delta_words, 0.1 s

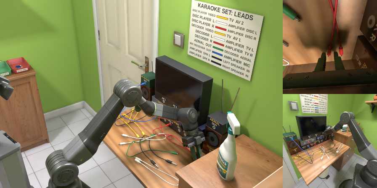R 280 991 1084, 23 90 -37, 85 0 53, 21. Base. Camera 1822, 0 49 87, 100 1 0

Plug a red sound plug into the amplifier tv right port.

R right 1 down 15 near 2 tipaway 0 B500500500
